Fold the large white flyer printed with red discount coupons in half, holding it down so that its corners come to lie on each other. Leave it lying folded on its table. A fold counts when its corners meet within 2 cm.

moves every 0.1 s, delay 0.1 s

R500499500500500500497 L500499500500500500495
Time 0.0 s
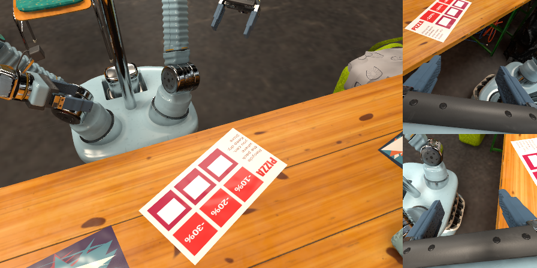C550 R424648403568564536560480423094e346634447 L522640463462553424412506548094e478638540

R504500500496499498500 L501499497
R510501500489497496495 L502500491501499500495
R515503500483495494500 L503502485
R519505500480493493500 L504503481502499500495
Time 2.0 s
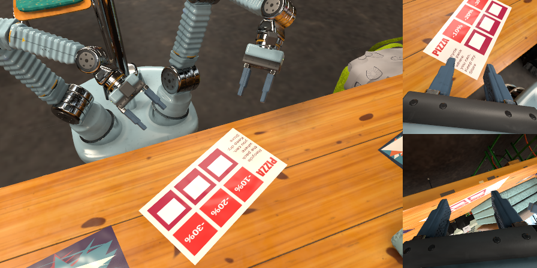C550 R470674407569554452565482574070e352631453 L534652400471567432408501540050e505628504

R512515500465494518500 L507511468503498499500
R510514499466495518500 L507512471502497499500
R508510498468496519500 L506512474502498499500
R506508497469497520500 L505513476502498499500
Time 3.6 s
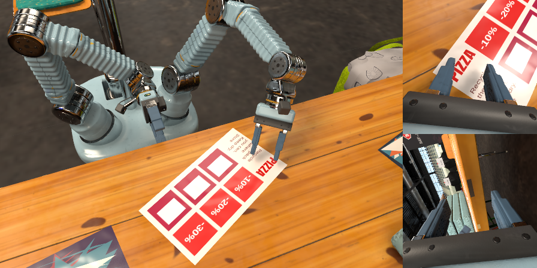C550 R471682397534516407495599515070e387625442 L541676375479576439405500533050e519633484

L499504500
R499499499
L499498501
hold
hold
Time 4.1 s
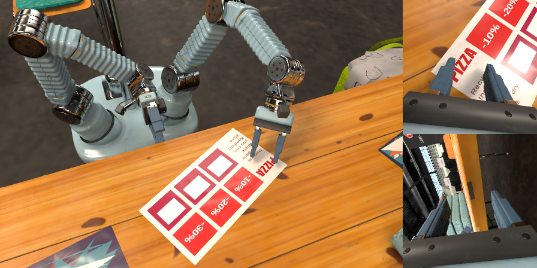C550 R471682396534516407495599515070e387626442 L541678375479576439405500532050e519633484

hold
hold
R498498501 L498497501
hold
hold
R499498501 L499498500
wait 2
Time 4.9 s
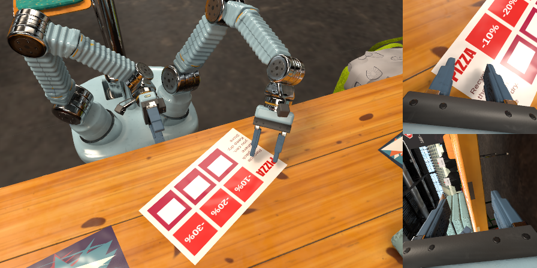C550 R471682397534516407495599515070e387626442 L541677375479576439405500532050e519633484

L499503500
L499507500
L500508500
L500506500
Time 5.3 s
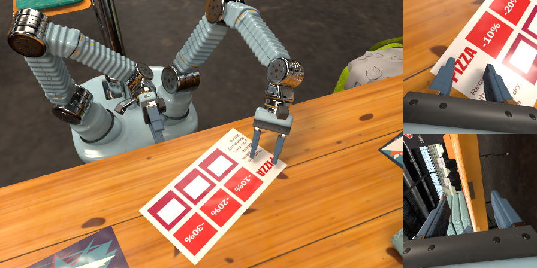C550 R471682397534516407495599515070e387626442 L541680375479576439405500532050e519633484

L499504500
L500504501501501500500
L501504506501503500500
L503504511501505499500
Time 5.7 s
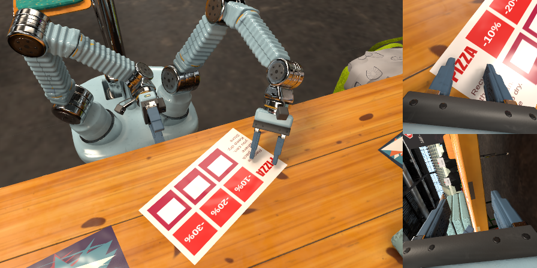C550 R471682397534516407495599515070e387625442 L541680376478576438406500533050e519633484

L504504517502508499500
L505504520502509500500
L506504522502510500500
L507504523502512499500
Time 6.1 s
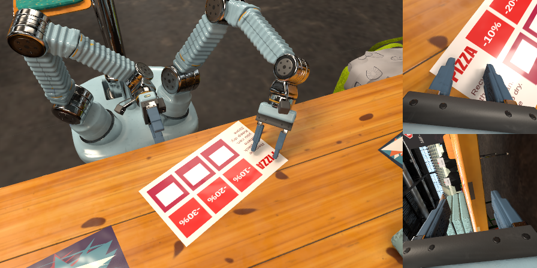C550 R471682397534516407495599515070e387625442 L543680383471576442410500544050e520633486

L508504518502513499500
L510504514502514499500
L510504513502514499500
L508504516501513499500
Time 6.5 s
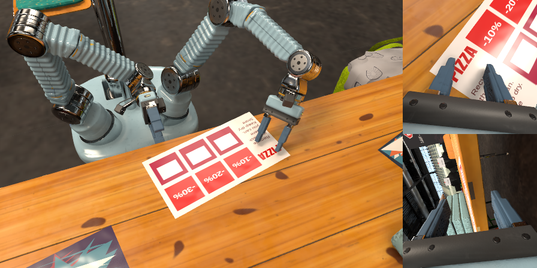C550 R471682397534516407495599515070e387626442 L547680389461577449420500560050e523635484

L504504520501511499500
L500504524502509499500
L497504525502506499500
L494504523501504499500
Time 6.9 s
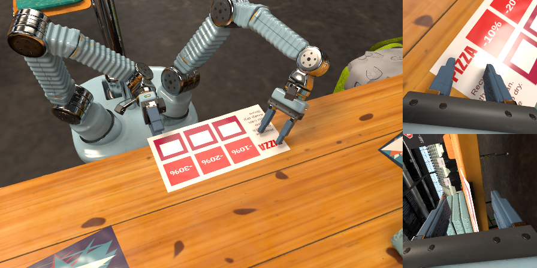C550 R471682397534516407495599515070e387625442 L548680397456577454428500570050e523635486

L496503516
hold
hold
hold
R500498499500500500478
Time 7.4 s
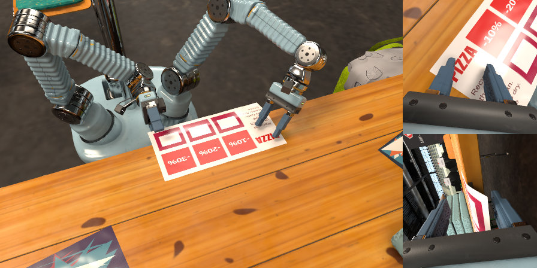C550 R471682397534516407495599515070e387626442 L547680401455577455429500571050e521634488

R500498499500500500460
R499498499500500500460
R499498500500500500460
R499498500500500500461
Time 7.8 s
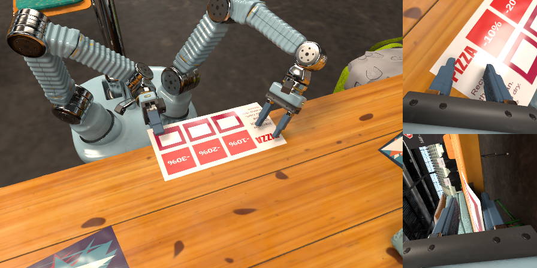C550 R471682396534516407494599515025e387626442 L547680401455577455429500571050e521634488

hold
hold
R500498501499500500500
R500492501496500501500
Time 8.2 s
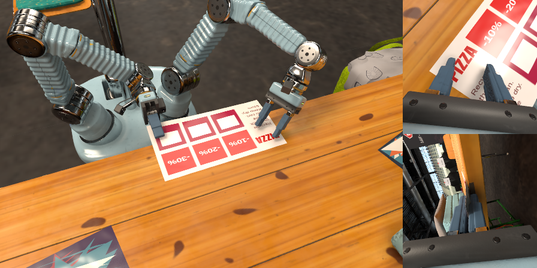C550 R471681396534516407494599515006e387626442 L547680401455577455429500571050e521634488

R500484500493500502500
R500476500489500507500
R501472501486499512500 L498504501
R501471501484499519500 L496503500
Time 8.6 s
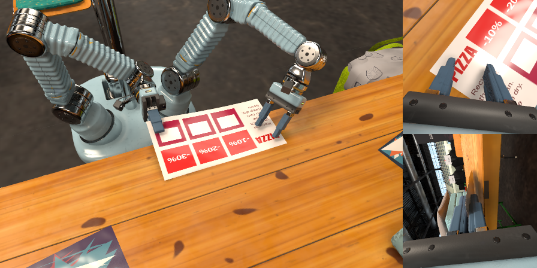C550 R471673396533506406484599501006e386625443 L547680401455577455429500571050e521634488

R500472500484499525500 L492503498
R499472497485499530500 L487503493
R499473494486499532500 L483503488
R498475487487500534500 L478503480
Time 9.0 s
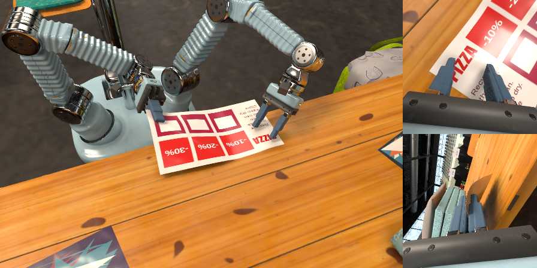C550 R472662395534500406447582481006e381625444 L543680399455577455429500571050e520634488

R497477481487500536500 L474503472
R496479476486500537500 L470504465
R496482473485499538500 L466503460
R495486472486500538500 L462503458500500500500
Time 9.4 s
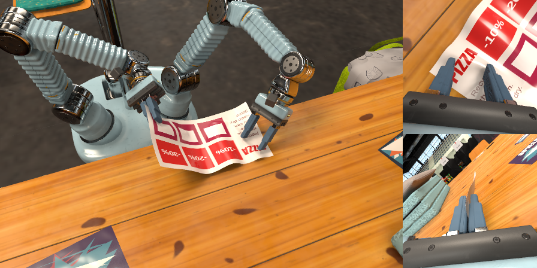C550 R471654385534500406413539469006e376626444 L532680386455578456430500571050e521634483

R495490474486500538500 L461504459
R496494480486500539500 L462504465
R500497487485499539500 L464503472
R507501496485499538500 L470504482
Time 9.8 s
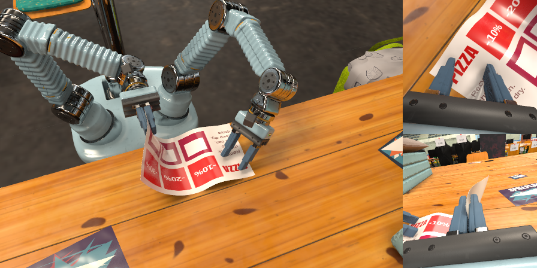C550 R470651376534500406408480467006e375626443 L517680372455578456429500571050e521636474

R515504504486500538500 L478503489
R524507510486500537500 L487501495
R530509512487500536500 L496497499
R535511514487499536500 L506489503498501502500
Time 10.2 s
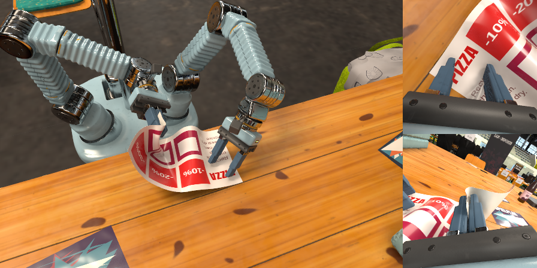C550 R479655379534500406433430476006e385626441 L512680369455578456429500571050e520636473

R536512515489499535500 L516481508495503504500
R536513516492498533500 L527478515495506505500
R537515515494497532500e535503503 L534477520495508506540
R534514514496497529500 L532475522494510507540
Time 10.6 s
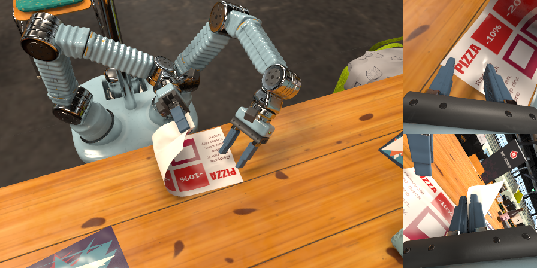C550 R495661385535506406474405485006e400627440 L522672374447571454435500576052e523637475

R531512513498498525500 L526470521493512508540
R525509511500499519500 L513465516493512510527
R519506508501499513500 L501462512493512512500e516514490
R511502505500499507500 L490466507494510511500
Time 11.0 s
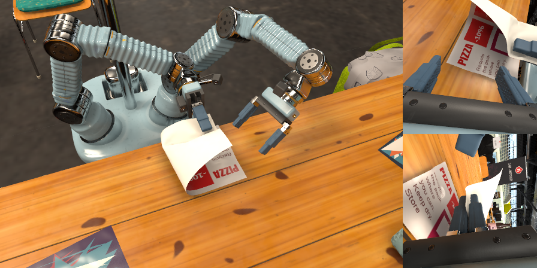C550 R506665389533515407503401485006e411629441 L529659381431558458448500585094e529641472

R505500503 L486473502495507509500
R501499501500500500500 L488483500497504505500
L495493500499502502500
hold
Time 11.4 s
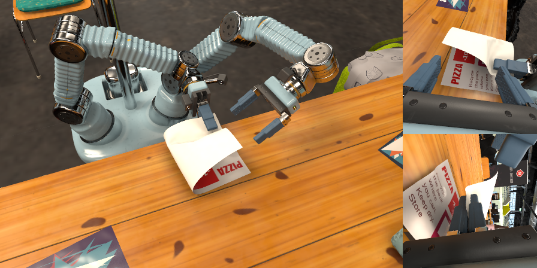C550 R508666390533516407506401485006e412630441 L526652382423551460454500589094e530643471

hold
hold
hold
hold
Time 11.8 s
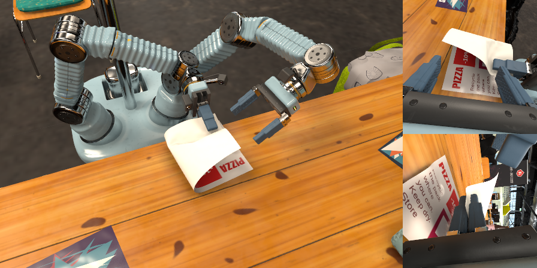C550 R508666390533516407506401485006e412630441 L526652382423550461454500589094e530643470

hold
hold
hold
hold
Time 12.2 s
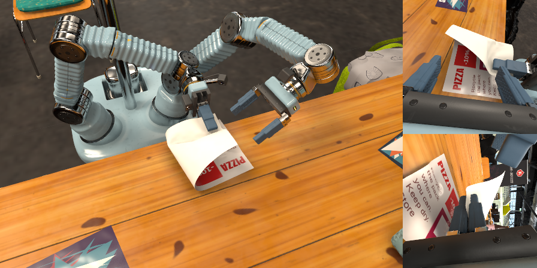C550 R508666390533516407506401485006e412630441 L526652382423550461454500589094e530643470

hold
hold
hold
hold
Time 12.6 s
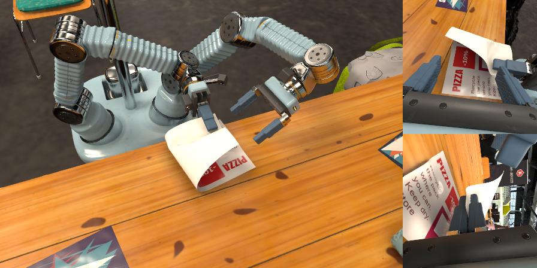C550 R508666390533516407506401485006e412630441 L526652382423550461454500589094e530643470

hold
hold
hold
hold
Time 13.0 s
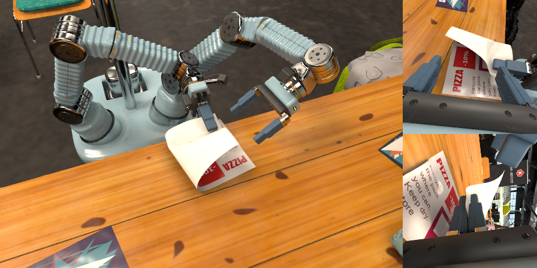C550 R508666390533516407506401485006e412630441 L526652382423550461454500589094e530643470

hold
hold
hold
hold
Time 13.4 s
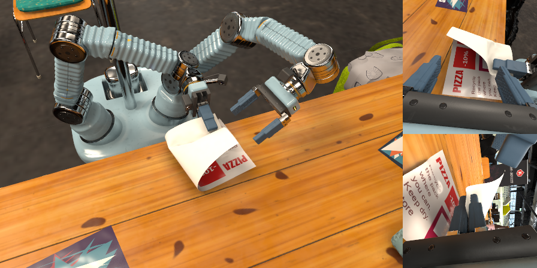C550 R508666390533516407506401485006e412630441 L526652382423550461454500589094e530643470

hold
L497513504501497498460
L495530507502495495460
L496540506503496493464
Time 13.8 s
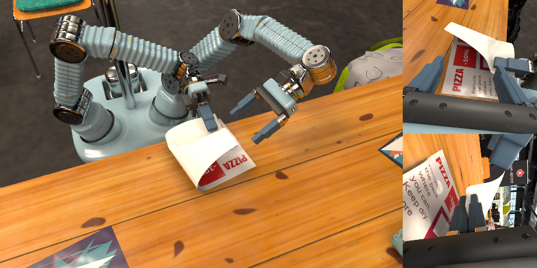C550 R508666390533516407506401485006e412630441 L525658383426553459451500587071e528640475

L498542502504498493500
L499538500504500494500
L499532501503500495500
R499498501 L499523501
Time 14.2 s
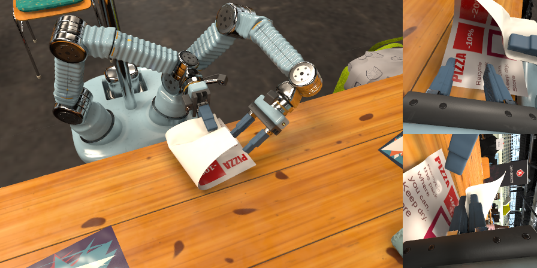C550 R508666390533516407506401485006e412630441 L525675383431561460450500587049e527639477

L499515501
L499509500
L499505500
L497501497500501500500
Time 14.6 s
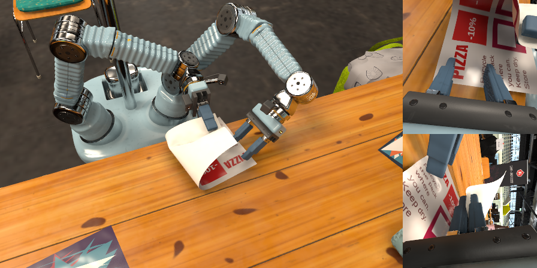C550 R508666390533516407506401485006e412630441 L525679383432561460450500586049e528639477

L494501493500503500500
L489501487500506500500
L485501483500507499500
L484501481500508499500
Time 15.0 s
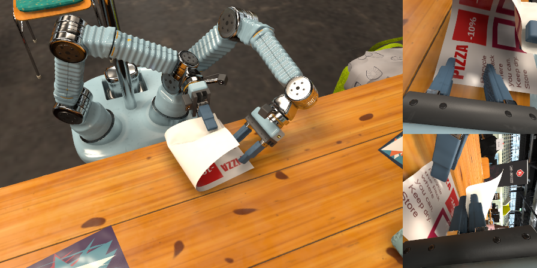C550 R508666390533516407506401485006e412630441 L521679379429561465456500590049e529642472

L484501480500508500500
L486501483500507500500
L488501487500505500500
L493501492500503499500
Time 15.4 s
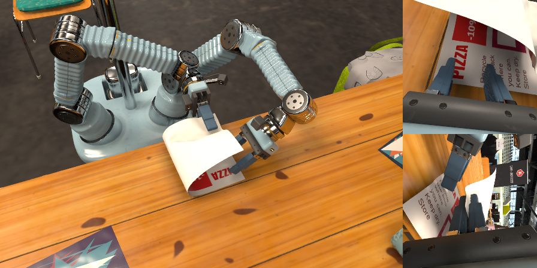C550 R508666390533516407506401485006e412630441 L516679372426561472465500594049e531646463

hold
hold
hold
hold
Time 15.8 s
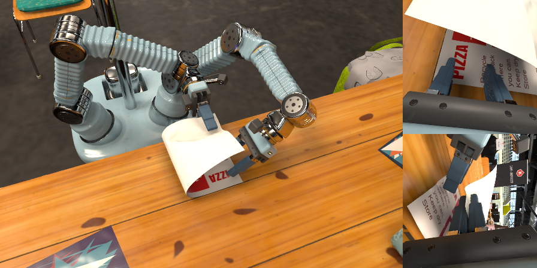C550 R508666390533516407506401485006e412630441 L516679371426562473466500594050e531647462

hold
hold
hold
hold
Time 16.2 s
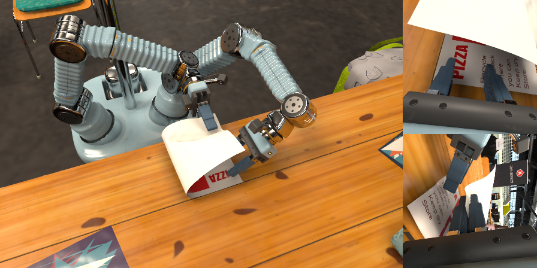C550 R508666390533516407506401485006e412630441 L516679371426562473466500594050e531647462

hold
hold
hold
hold
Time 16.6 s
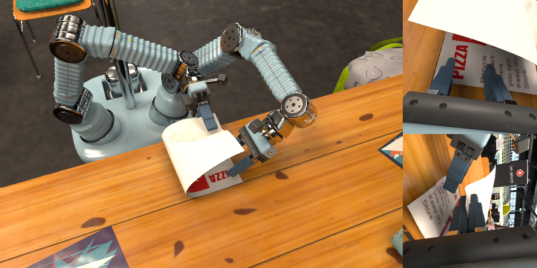C550 R508666390533516407506401485006e412630441 L516679371426562473466500594050e531647462

hold
hold
hold
hold
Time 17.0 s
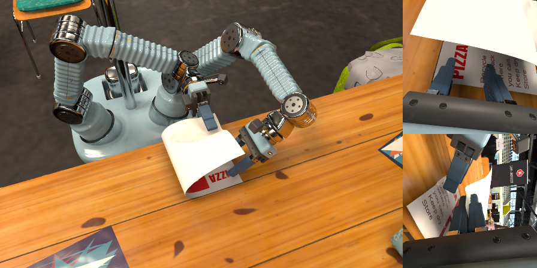C550 R508666390533516407506401485006e412630441 L516679371426562473466500594050e531647462

hold
hold
hold
hold
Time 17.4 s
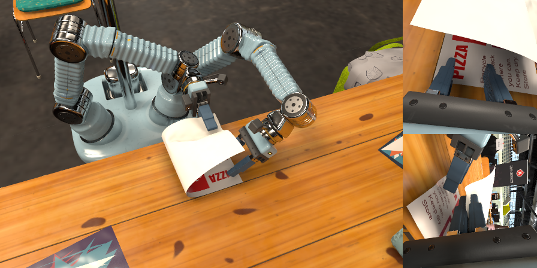C550 R508666390533516407506401485006e412630441 L516679371426562473466500594050e531647462

hold
R501503502
R502509504
R502515503
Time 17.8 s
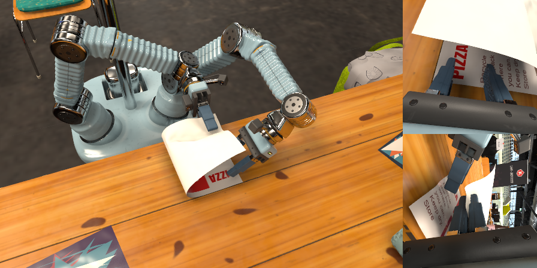C550 R508668390533516407506401485006e414630441 L516679371426562473466500594050e531647462

R500518501
R499518500
R499517500
R499514500
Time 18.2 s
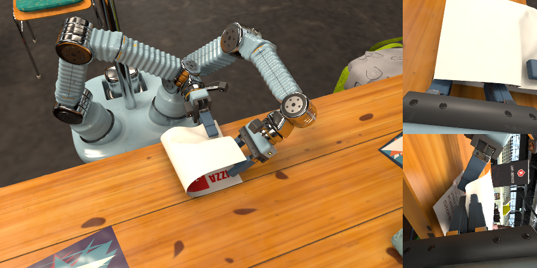C550 R509676391533516407506401485006e417632441 L516679371426561473466500594050e531647462

R499509501
R499506501
R499503501
R499501500
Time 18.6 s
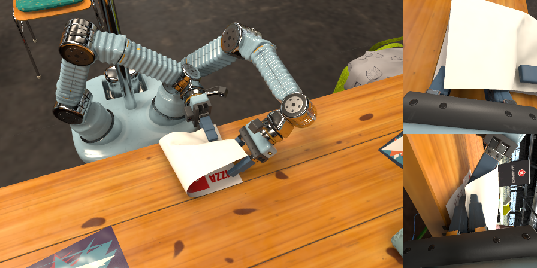C550 R509679391533516407505401485006e418632441 L516679371426561473466500594050e531647462

hold
hold
hold
hold
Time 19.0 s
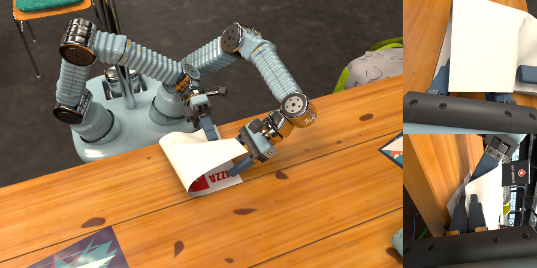C550 R509679391533516407505401485006e418632441 L516679371426561473466500594050e531647462

hold
hold
hold
hold
